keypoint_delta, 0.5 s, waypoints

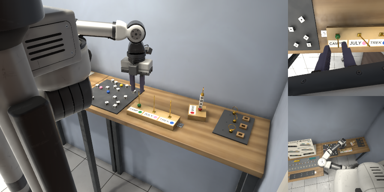R -30 411 733, 0 100 -1, 95 0 -32, 26. Base. Camera 1323, 0 52 85, 100 1 0

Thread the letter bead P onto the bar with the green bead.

R421508524503500485499500516 B500500500
